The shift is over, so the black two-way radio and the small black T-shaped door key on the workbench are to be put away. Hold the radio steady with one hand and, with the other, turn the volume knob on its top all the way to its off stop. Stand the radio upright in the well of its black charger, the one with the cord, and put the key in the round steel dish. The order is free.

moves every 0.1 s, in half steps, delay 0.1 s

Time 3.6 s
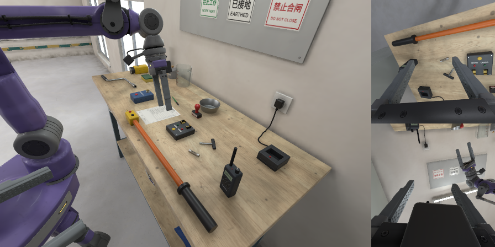C535 R465552282565507576427479565080e347519298 L487574377518595474466531589080e377515360

L524522476528548497500
L524522476528550497500
L524522476528550497500
L524522474528550497500
L524522474528550499500
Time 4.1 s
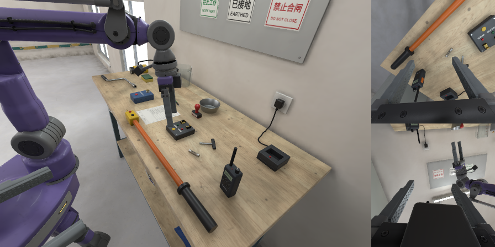C535 R465552282565507576427479565080e347519298 L494580370513599494513504599080e382515364

L526522475528550499500
L527522477526550500500
L526524475526550500500
L526522475526550500500
L526522475526550500500
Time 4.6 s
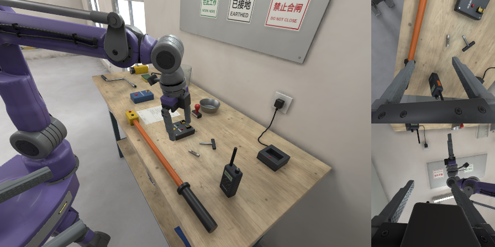C535 R465552282565507576427479565080e347519298 L502587363515598514558480579080e388515365

L526522475528550499500
L526522475529550501500
L526522475529550501500
L526524475529550501500
L528522475529550501500
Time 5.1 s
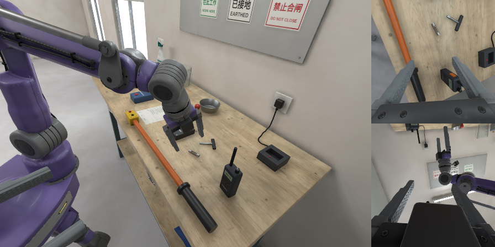C535 R465552282565507576427479565080e347519298 L509593356526592530587464535080e394516364

L528522475529550501500
L528522473529548501500
L528522473531548501500
L530524473533548501500
L530524473533548503500
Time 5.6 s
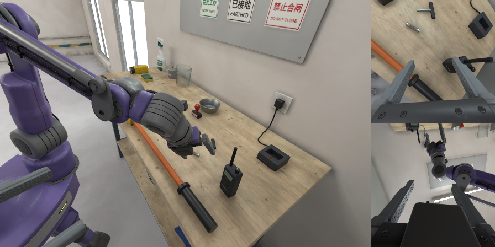C535 R465552282565507576427479565080e347519298 L517599349542582540591463480080e399517361

L530524473533548503500
L528524473533546501500
L528522471532546499500
L529524471535546500500
L529524471535544500500
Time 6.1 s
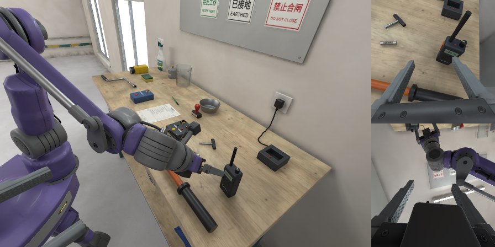C535 R465552282565507576427479565080e347519298 L525606341560569542571479433080e405519357

R500500500 L530526475532540499500
L531526480528536497500
L531526491520524499500
L529524501510512500500
L521516505504506499500
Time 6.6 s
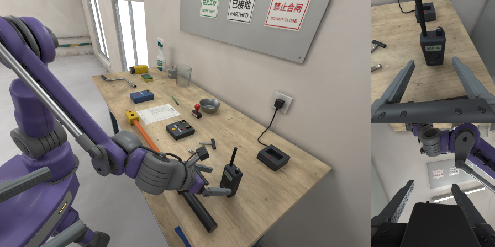C535 R465552282565507576427479565080e347519298 L534613336573558537546499411080e413522353

L511508504
hold
hold
hold
L502502502
L507506503
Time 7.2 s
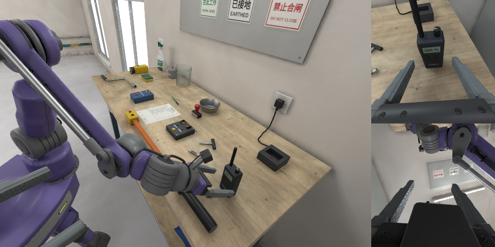C535 R465552282565507576427479565080e347519298 L536615337573557537545500411080e416524352

L515512508
L524518510
L530522511
L531522513
L526520512
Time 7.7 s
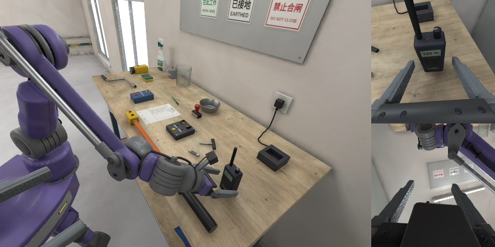C535 R465552282565507576427479565080e347519298 L541619339573557537545500411080e420526351

L518514509
L509508507
R500500500500500500460 L505504503500500500460
R503498504498498502460 L502502502500500500460
R510494510495496507460 L500500500500500500460
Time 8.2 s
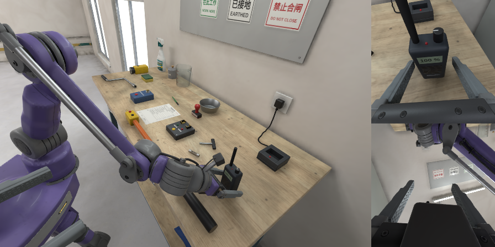C535 R465552282565507576427479565080e347519298 L545622341573557537545500411080e424529350

R526486524487492518460 L500500500500500500460
R543478539478488528469 L500500500500500500460
R556474553471484533500 L502500500500500500490
R563478562464482537500 L500500500500500500490
R570484565455482534500 L500496500500500500490
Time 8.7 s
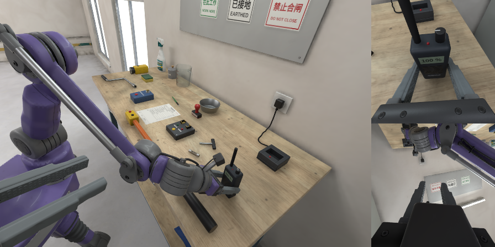C535 R474547291554531578426474561033e349517291 L545622341573557537545500411054e425529350

R574492565450482529500 L500492500
R576504564449482523500 L498478498501500496500
R578516564446484515500 L491462497504500489500
R580528564444484505500 L481446493508500476500
R580538564445482499500 L472436491512500465500
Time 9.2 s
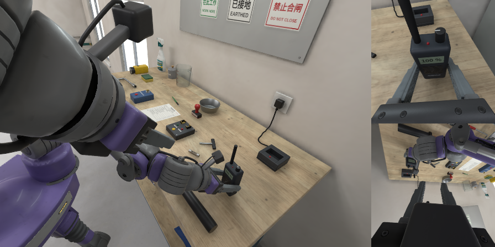C535 R494547309528576559421483559033e375516278 L545618341575554537545499411054e422527351

R579548560448482491500 L470438489514500461500
R580556555451484484500 L474446490512500463500
R575562550458484481500 L481464495508500476500
R567566545466486481500 L489482498504500487500
R552566534477490486500
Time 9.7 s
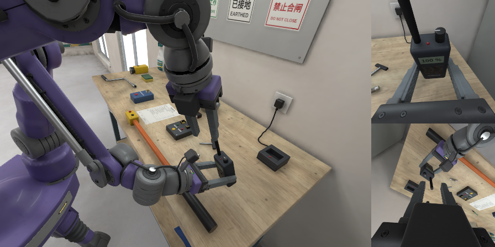C535 R516561325529593522412517545033e401524286 L538603338588525541544495410054e417524350

R540562522486494492500
R528554509
R517544505500500498500
R509528503
R504514501
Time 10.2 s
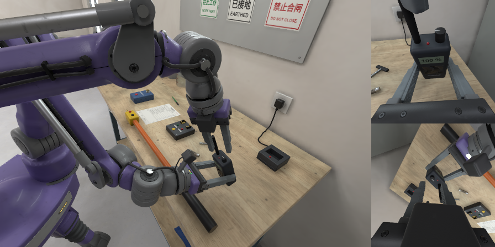C535 R527577331535593512412529538033e407527291 L537602338588523542544494410054e417525350

hold
R500502500
hold
hold
R500500500
R502502500
